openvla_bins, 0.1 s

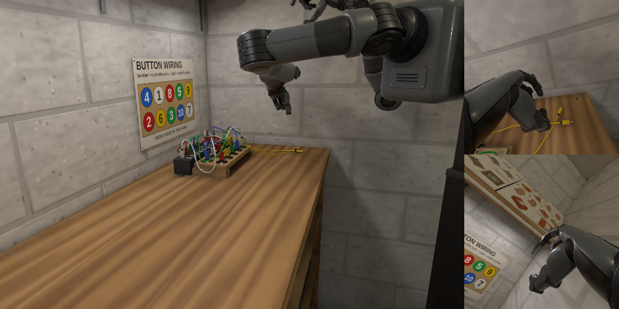R 249 -522 1206, -73 48 48, -55 -84 0, 43, tips 17 6 119, 27 87 120, 6 44 75, -13 40 67. L 228 -167 1319, 39 87 31, -2 34 -94, 15, tips 17 -25 107, 26 -69 109, 6 -44 74, -13 -40 66. Base. Camera 1226, -2 -96 -27

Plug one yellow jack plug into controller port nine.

128 128 128 128 128 128 115 128 128 128 128 128 128 128 128 128 128 128 128 132 146 136 119 140 127 30 128 125 128 128 128 128 128 128 128 128 128 128 128 128 128
